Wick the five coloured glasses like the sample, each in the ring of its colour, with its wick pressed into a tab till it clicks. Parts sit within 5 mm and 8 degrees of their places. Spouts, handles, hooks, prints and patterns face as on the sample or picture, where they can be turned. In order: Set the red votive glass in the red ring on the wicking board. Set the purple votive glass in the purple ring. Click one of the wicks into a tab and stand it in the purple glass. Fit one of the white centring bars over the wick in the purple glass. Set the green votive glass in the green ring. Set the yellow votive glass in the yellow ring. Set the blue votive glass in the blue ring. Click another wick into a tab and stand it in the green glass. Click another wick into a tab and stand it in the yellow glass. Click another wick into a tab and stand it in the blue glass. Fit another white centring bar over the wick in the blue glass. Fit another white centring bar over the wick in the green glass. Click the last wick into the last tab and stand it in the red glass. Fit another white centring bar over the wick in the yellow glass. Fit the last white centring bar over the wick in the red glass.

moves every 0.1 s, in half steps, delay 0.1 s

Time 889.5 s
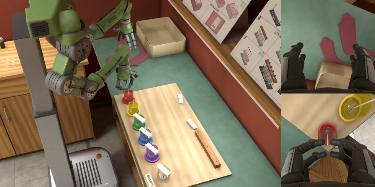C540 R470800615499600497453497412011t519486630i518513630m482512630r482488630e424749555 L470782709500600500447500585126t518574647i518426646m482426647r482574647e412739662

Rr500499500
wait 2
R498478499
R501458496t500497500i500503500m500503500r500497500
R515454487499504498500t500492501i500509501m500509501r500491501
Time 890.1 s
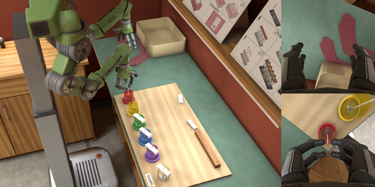C540 R470797615499600498453498412013t519486630i518514630m482514630r482486630e424749556 L470782709500600500447500585126t518574647i518426646m482426647r482574647e412739662

R533468476500506500500t500490501i500510501m500510501r500490501
R558484463500510500500t500493500
R580494451500514500500i500504500m500504500r500496500
R592502443499516498500
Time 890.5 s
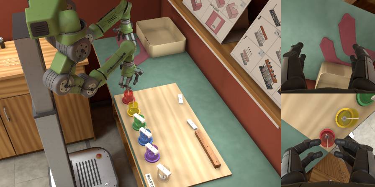C540 R478792609499600498448498414032t519476631i518524631m482523631r482477631e426745556 L470782709500600500447500585126t518574647i518426646m482426647r482574647e412739662

R595506440499516498500
R593510438501518498500
R593510440501518498500
R591510441499518498500
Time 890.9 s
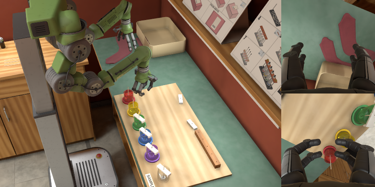C540 R498793597499600499438498421033t519476631i518525631m482524631r482476631e432745559 L470782709500600500447500585126t518574647i518426646m482426647r482574647e412739662

R593510440499520498500
R593510440499520498500
R593510440499520496500
R594508442501520496500
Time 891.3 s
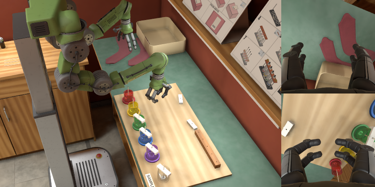C540 R519796584499600499427498432033t519476631i518525631m482524631r482476631e448745560 L470782709500600500447500585126t518574647i518426646m482426647r482574647e412739662

R593510440501520496500
R593510440501518498500
R594510442499518498500
R594514442499518498500
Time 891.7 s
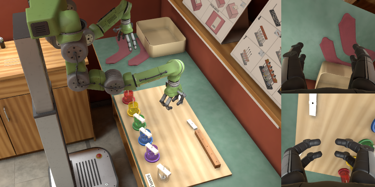C540 R539798572499600500418499442033t519476631i518525631m482524631r482476631e463742559 L470782709500600500447500585126t518574647i518426646m482426647r482574647e412739662

R592520443499518496500
R587530446501516496500
R576540454501514496500
R551548469501512498500
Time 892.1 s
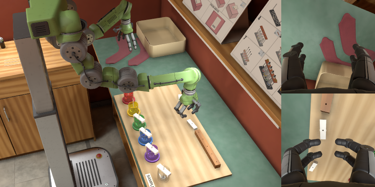C540 R555803562499600500413499451033t519476631i518525631m482524631r482476631e476738556 L470782709500600500447500585126t518574647i518426646m482426647r482574647e412739662

R527546484499508498500
R509532495
R500514500499502496500
R497504503
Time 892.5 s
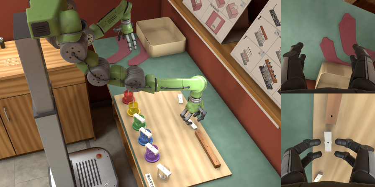C540 R561811559500600500411500455033t519476631i518525631m482524631r482476631e484736555 L470782708500600500447500585126t518574647i518426646m482426647r482574647e412739662

hold
R498498501
hold
hold
R498516501
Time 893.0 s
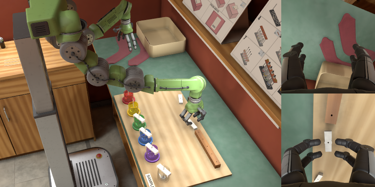C540 R560812559500600500410500455033t519476631i518525631m482524631r482476631e484736555 L470782709500600500447500585126t518574647i518426646m482426647r482574647e412739662

R496532501t500504500i500497500m500497500r500503500
R496536499t500506500i500495500m500495500r500505500
R498528499502500499500i500495500m500495500r500505500
R498516499i500495500m500495500r500505500
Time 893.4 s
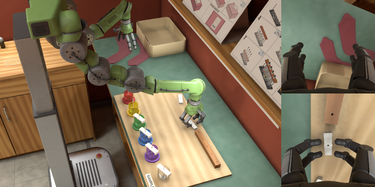C540 R560817559500600500410500455028t519479631i518523631m482522631r482478631e485737555 L470782709500600500447500585126t518574647i518426646m482426647r482574647e412739662

Rt500502500i500495500m500495500r500505500
Ri500495500m500495500r500505500
Rt500503500i500494500m500498500r500502500
Rt500499499i500498498m500498498r500503498
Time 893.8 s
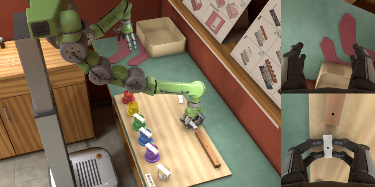C540 R560819559500600501410500456019t519482631i518517631m482517631r482483631e485737555 L470782709500600500447500585126t518574647i518426646m482426647r482574647e412739662

Rt500502498i500494496m500494496r500507496
Rt500505496i500491494m500490494r500511494
Rt500505497i500493496m500491496r500509495
Rt500504498i500494497m500492497r500509496
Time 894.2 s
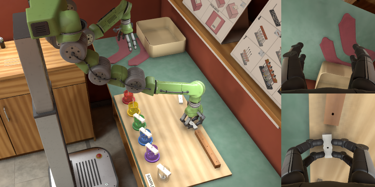C540 R560819559500600501410501456017t519482630i518515630m482516630r482483630e485737555 L470782709500600500447500585126t518574647i518426646m482426647r482574647e412739662

R498498501i500493497
Rt500505498i500492496m500491496r500510495
Rm500490496r500511495
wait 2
R496482499
R494462500500498500500
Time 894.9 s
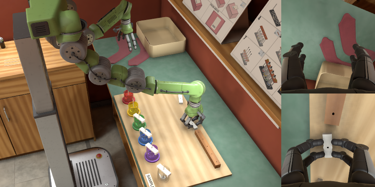C540 R561819559500600501410500456017t519483630i518515630m482516630r482483631e485737555 L470782709500600500447500585126t518574647i518426646m482426647r482574647e412739662

R488432503500496500500
R473412508498494501500
R452406516498494501500
R432414523501492502500
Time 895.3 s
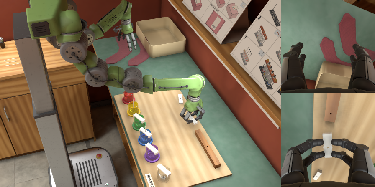C540 R557804560501600500412501453017t519483630i518515630m482516630r482483631e478738555 L470782708500600500447500585126t518574647i518426646m482426647r482574647e412739662

R413432531501492502500
R402448536501490502500
R394468536499490502500
R392478539499490502500
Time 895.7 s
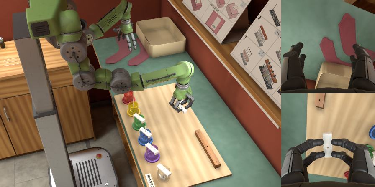C540 R542792566501600500414501448017t519483630i518515630m482516630r482483631e465740557 L470782709500600500447500585126t518574647i518426646m482426647r482574647e412739662

R391482539501492504500
R392484537501492504500
R390484537501490504500
R391486539499490502500
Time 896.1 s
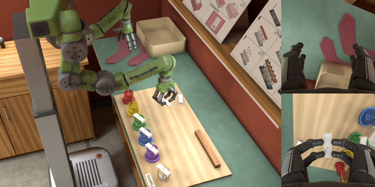C540 R518788574501600500418501443017t519483630i518515630m482516630r482483631e442743557 L470782709500600500447500585126t518574647i518426646m482426647r482574647e412739662

R391486539499490502500
R388486538501490502500
R390488537501492504500
R396492536501494504500
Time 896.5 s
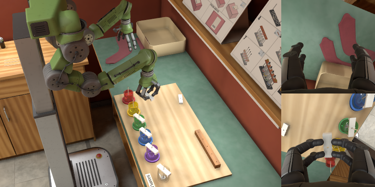C540 R499785581501600500422501438017t519483630i518515630m482516630r482483631e429743555 L470782709500600500447500585126t518574647i518426646m482426647r482574647e412739662

R411502529501494502500
R431508521501494502500
R462510511
R485508504
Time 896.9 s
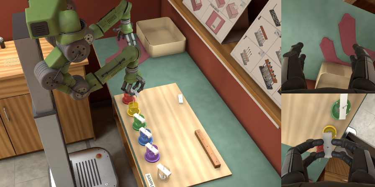C540 R481785588501600500425501434017t519483630i518515630m482516630r482483631e417744549 L470782709500600500447500585126t518574647i518426646m482426647r482574647e412739662

Ri500492497r500512493
hold
hold
hold
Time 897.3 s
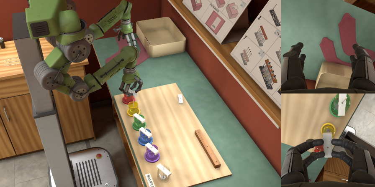C540 R480786589500600500425500434017t519483630i518515630m482516631r482484631e417744549 L470782709500600500447500585126t518574647i518426646m482426647r482574647e412739662

hold
Rm500490494r500511494
R498500499
hold
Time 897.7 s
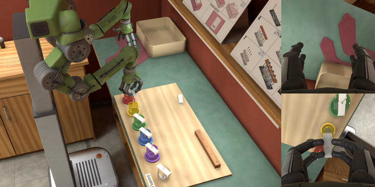C540 R479786589500600500425500434017t519483630i518516631m482516631r482484630e417744549 L470782709500600500447500585126t518574647i518426646m482426647r482574647e412739662

hold
hold
R497500497
hold
hold
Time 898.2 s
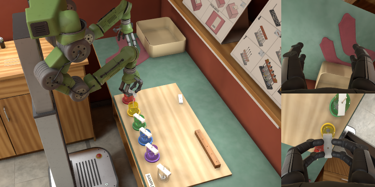C540 R479786588500600500425500434017t519483630i518516631m482516631r482484630e417744549 L470782709500600500447500585126t518574647i518426646m482426647r482574647e412739662

hold
R506508492
R510516485
R510526485500502500500e498504501
R507530488e498508499 Le500496500
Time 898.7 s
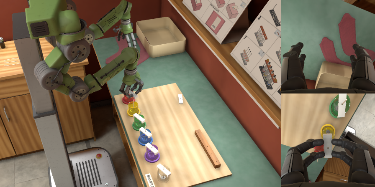C540 R481788587500600500425500434017t519483630i518516631m482516631r482484630e416745549 L470782709500600500447500585126t518574647i518426646m482426647r482574647e412739662

R502534493
R499534496
R499532498
R498532499
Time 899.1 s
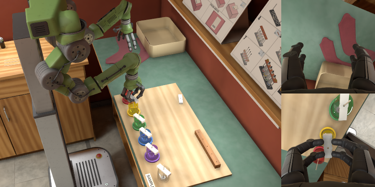C540 R482794586500600500424500435017t519483630i518516631m482516631r482484630e416747549 L470782709500600500447500585126t518574647i518426646m482426647r482574647e412738662

R500532500
R500532500
R498532499
R498528499t500503499i500493497m500492496r500508496
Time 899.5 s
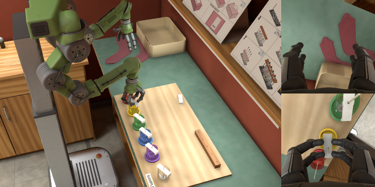C540 R482802586500600500424500435017t519483630i518516631m482516631r482484630e415751548 L470782709500600500447500585126t518574647i518426646m482426647r482574647e412738662

R498516499t500501500i500498499m500497499r500503499
Rt500499500i500501500m500501500r500499500
Rt500499500i500502500m500502500r500499500
Rt500498500i500503500m500503500r500498500
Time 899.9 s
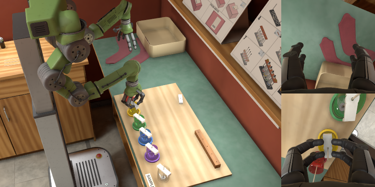C540 R482805586500600500424500435017t519483630i518516631m482516631r482483630e415752548 L470782709500600500447500585126t518574647i518426646m482426647r482574647e412738662

Rt500497500i500503500m500503500r500497500
Rt500494500i500507500m500507500r500494500
Ri500507500r500494500
Ri500505500m500505500
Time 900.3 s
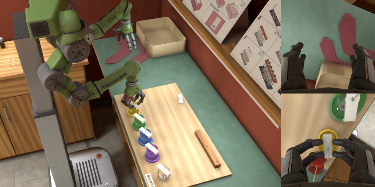C540 R482805586500600500424500435024t519479630i518519631m482520631r482480630e415752548 L470782709500600500447500585126t518574647i518426646m482426647r482574647e412738662

hold
hold
hold
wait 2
R500476500500504500500
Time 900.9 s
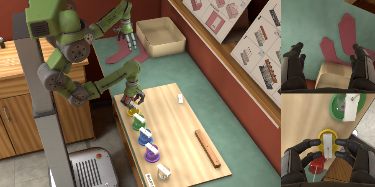C540 R482805586500600500424500435032t519476630i518524631m482524631r482476631e415752548 L470782709500600500447500585126t518574647i518426646m482426647r482574647e412738662

R502450499500506500500
R514434504500510500500
R527436509498514501500
R552458516500520500500
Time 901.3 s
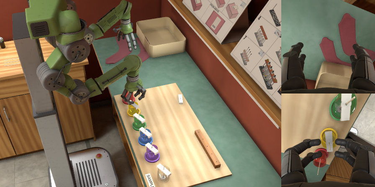C540 R485794587500600500420500440032t519476630i518524631m482524631r482476631e419748550 L470782709500600500447500585126t518574647i518426646m482426647r482574647e412738662

R573486523500522500500
R591512528500526500500
R600522532500530500500
R605526533499532498500
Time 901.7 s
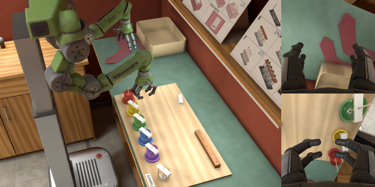C540 R499793591499600500412499453032t519476630i518524631m482524631r482476631e430748556 L470782709500600500447500585126t518574647i518426646m482426647r482574647e412738662

R605526533501532498500
R605528533501532498500
R602528531501532498500
R603526533501532496500
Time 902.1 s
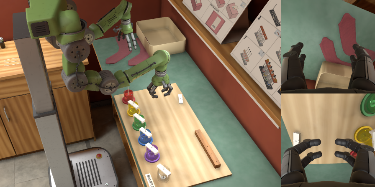C540 R524800599498600499403498477032t519476630i518524631m482524631r482476631e455748567 L470782709500600500447500585126t518574647i518426646m482426647r482574647e412738662

R605526533501530496500
R602530531501528498500
R594532530501526498500
R569536522501520496500
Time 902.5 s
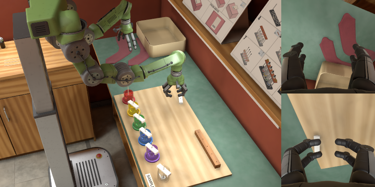C540 R544806606498600499400498496032t519476630i518524631m482524631r482476631e475740575 L470782709500600500447500585126t518574647i518426646m482426647r482574647e412738662

R541538513501512496500
R514528504501506498500
R502512501
hold
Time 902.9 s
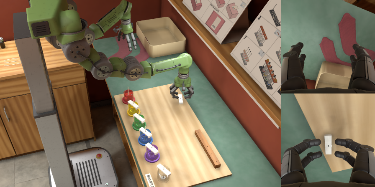C540 R550811608499600499400499502032t519476630i518524631m482524631r482476631e480737577 L470782709500600500447500585126t518574647i518426646m482426647r482574647e411738661

R498502499501500498500
R498500499
hold
hold
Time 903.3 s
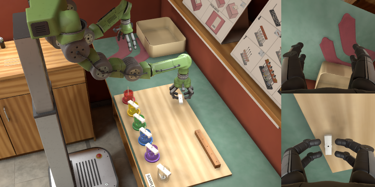C540 R550812608500600500400500502032t519476630i518524631m482524631r482476631e480738577 L470782709500600500447500585126t518574647i518426646m482426647r482574647e412738662

hold
hold
R497514497
R495530497t499504501i500497500m500497500r500503500
R495536497502500499500t499506501i500495500m500495500r500505500
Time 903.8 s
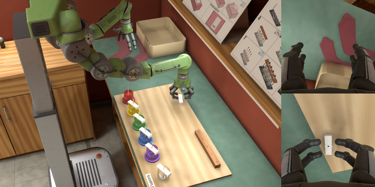C540 R550813608500600500400500502032t519476630i518524631m482524631r482476631e480738577 L470782709500600500447500585126t518574647i518426646m482426647r482574647e412738662

R499526498t500505500i500495500m500495500r500505500
R499516498t500503500i500495500m500495500r500505500
Ri500495500m500495500r500505500
Rt500502500i500495500m500495500r500505500
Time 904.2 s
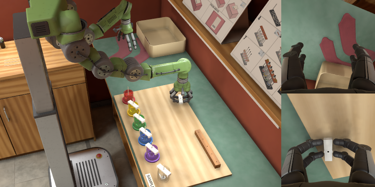C540 R550819608500600500400500502021t518482631i518519631m482519631r482481631e481738577 L470782709500600500447500585126t518574647i518426646m482426647r482574647e412738662

Rt500500499i500499500m500495500r500502500
Ri500497498m500497498r500503498
Rt500503498i500493496m500493496r500507496
R498496499t500506497i500490494m500490494r500511494
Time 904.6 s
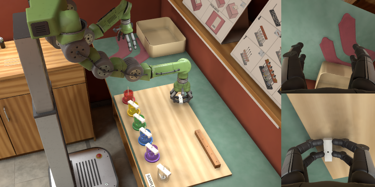C540 R550819608500600500400500502019t518482630i518516630m482516631r482483631e481738577 L470782709500600500447500585126t518574647i518426646m482426647r482574647e412738662

R498480499500498500500i500491496
R495460497500496500500i500492496
R487434497500490500500t500502499i500495498m500495497r500508496
R472412497500482500500m500494497
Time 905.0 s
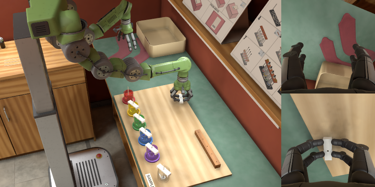C540 R550815608500600500400500501017t518483630i518515630m482515630r482483631e480739577 L470782709500600500447500585126t518574647i518426646m482426647r482574647e412738662

R450406500500476500500t500503498i500494497m500493496r500509495
R428414502498474501500t500504498i500493497m500492496r500510495
R407432503499472502500t500504497r500511494
R397448502499470502500
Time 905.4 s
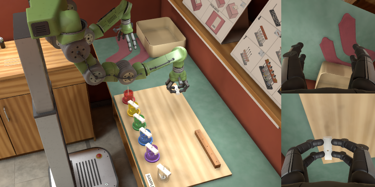C540 R541798608501600500401501486017t518483630i518515630m482515630r482483631e470741575 L470782709500600500447500585126t518574647i518426646m482426647r482574647e412738662

R390464502499470502500i500492496e422504481 Le502502501
R388474500499470502500t500504498
R384480502499470502500m500491495
R382484502499468502500
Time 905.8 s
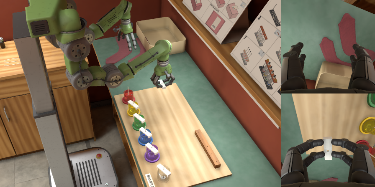C540 R520789609501600500406501466017t518483630i518515630m482516630r482483630e454743570 L470782709500600500447500585126t518574647i518426646m482426647r482574647e412738662

R384482502499470502500
R384484502499470502500
R384488502499472502500
R388490502499474502500
